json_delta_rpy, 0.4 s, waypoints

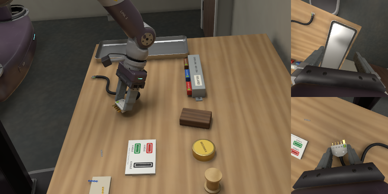R 410 -114 847, -37 -16 -91, -41 91 1, 47. L 407 276 985, 0 0 -100, 0 100 0, 94. Camera 440 -870 1453, 4 78 -62, 99 -12 -9

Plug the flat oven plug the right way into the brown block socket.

{"right": {"position": {"x": 10.4, "y": 19.9, "z": -0.1}, "rotation": {"roll": 0.0, "pitch": 0.2, "yaw": 31.3}, "grip": 0.40}, "left": {"position": {"x": 0.1, "y": 0.1, "z": 0.0}}}
